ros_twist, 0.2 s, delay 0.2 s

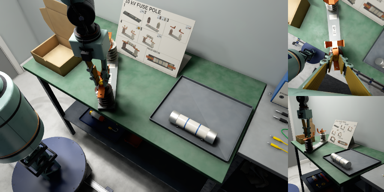R 353 -342 182, 0 0 -100, 37 -93 0, 25. Base. Camera -73 -871 918, 49 35 -80, 55 -83 -3

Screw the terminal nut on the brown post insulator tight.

twist: {linear: {x: -0.002, y: 0.001, z: 0.000}, angular: {x: 0.00, y: 0.01, z: -1.51}}
gripper: {position: 0.014}
cmd_vel: {linear: {x: 0.000, y: 0.000}, angular: {z: 0.00}}
